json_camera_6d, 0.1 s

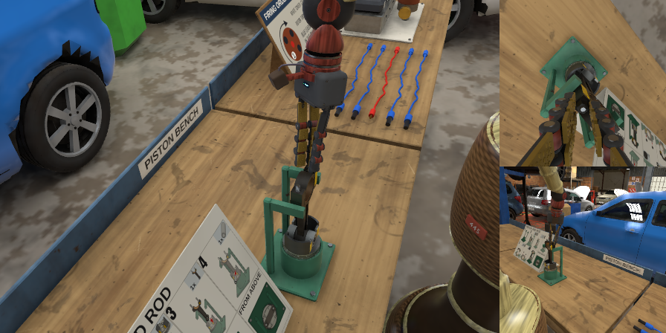R 115 -14 814, -3 86 50, 40 47 -78, 17. Base. Camera 814, -5 -76 -65
{"arm": {"position": [0.115, -0.014, 0.814], "rotation": [0.915, -0.176, 0.362, 0.401, 0.473, -0.785], "gripper": 0.017}, "base": [0.000, 0.000, 0.000]}

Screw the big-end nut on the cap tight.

{"arm": {"position": [0.115, -0.015, 0.814], "rotation": [0.939, -0.148, 0.311, 0.343, 0.484, -0.805], "gripper": 0.027}, "base": [0.000, 0.000, 0.001]}
